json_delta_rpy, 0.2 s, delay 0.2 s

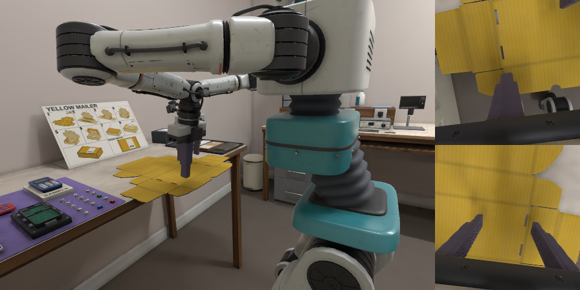R 516 -18 54, 15 0 -99, 6 -100 0, 90. L 391 132 47, 16 1 -99, 6 -100 0, 0. Base. Camera -99 615 300, 58 -78 -23, -81 -59 -4

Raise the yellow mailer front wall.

{"right": {"position": {"x": -1.1, "y": 2.1, "z": -2.5}}, "left": {"position": {"x": -3.3, "y": -2.7, "z": -0.5}}}
